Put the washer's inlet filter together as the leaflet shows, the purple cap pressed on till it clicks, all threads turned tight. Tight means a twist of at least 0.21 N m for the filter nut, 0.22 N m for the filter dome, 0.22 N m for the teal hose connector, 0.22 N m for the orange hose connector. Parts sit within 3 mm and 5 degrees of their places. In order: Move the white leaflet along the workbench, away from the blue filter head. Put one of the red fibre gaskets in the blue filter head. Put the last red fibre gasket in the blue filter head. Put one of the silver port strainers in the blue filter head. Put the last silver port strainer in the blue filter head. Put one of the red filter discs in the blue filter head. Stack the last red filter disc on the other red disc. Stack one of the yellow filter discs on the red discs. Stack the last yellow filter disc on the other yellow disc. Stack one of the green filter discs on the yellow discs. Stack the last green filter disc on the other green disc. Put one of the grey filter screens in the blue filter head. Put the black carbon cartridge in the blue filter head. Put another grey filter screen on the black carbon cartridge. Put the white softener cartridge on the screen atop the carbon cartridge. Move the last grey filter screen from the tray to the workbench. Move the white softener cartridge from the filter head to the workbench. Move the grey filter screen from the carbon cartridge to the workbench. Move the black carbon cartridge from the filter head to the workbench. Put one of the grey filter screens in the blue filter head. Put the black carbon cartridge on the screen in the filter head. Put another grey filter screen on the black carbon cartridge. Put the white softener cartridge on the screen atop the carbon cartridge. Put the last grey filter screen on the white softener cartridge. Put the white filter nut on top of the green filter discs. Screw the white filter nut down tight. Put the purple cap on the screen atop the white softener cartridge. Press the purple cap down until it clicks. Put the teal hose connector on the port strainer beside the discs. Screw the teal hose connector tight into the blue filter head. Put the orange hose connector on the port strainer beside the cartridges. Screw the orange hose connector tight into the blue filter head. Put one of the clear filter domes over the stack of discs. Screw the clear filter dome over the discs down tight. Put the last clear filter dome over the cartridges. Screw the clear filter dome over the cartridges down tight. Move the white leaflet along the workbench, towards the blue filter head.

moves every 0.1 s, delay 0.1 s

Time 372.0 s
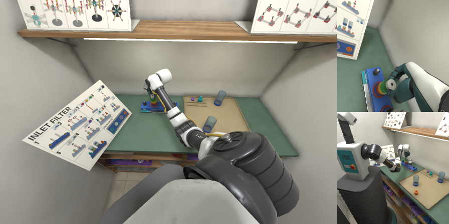C551 R470636393500600499442500581021t514528624i524565625m506564625r490541557l478541552e520618310 E462550

R499498499500561499500
R499498499500561499500
R499498499500562499500t504514496r500502499
R499498499500562498500
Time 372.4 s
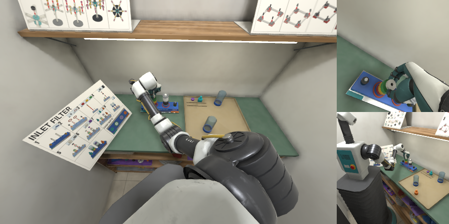C551 R471637393499600499520501598021t514528624i524565625m506564625r490541557l478542551e503618303 E462550

R499497499500561498500
R499497499500555498500
R499497499500548499500
R499497499499542500500
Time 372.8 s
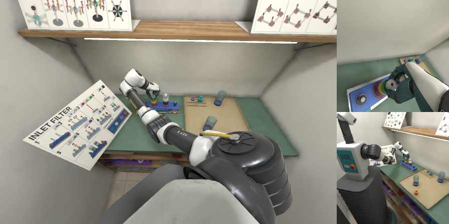C551 R471637393500600501587500549021t514528624i524565625m506564625r490543556l478542551e488602311 E462550

R500497499499531500500
R500497499499516499500
hold
hold
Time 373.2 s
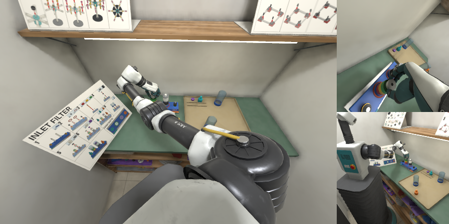C551 R471637393500600500597500523021t514528624i524565625m506564625r490543556l478542551e484592316 E462550

Rt505513497m500495499
R500497499500499500500t502506498i499497499m500498499
R500497499500498500500t500499500i500501500m500500499
R500497499500496500500t500498500i500502500m500502500
R500498499499491500500t500496500i500504500m500504500
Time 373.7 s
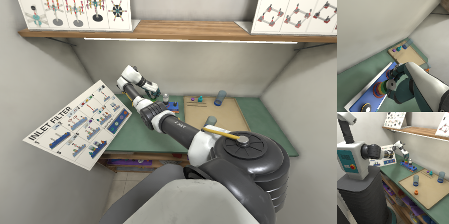C551 R471637393500600501597500525024t513527624i524566625m506565625r490543556l478542551e484593315 E462550

R500498499499478500500t501495500i500505500m500506500r500498502l500499502
R500498498499465500500m500506500r500499504
R500499497500456500500t501498500m501503500r500497505l501498505
R500498497500448500500t501500500r500499506l500499504
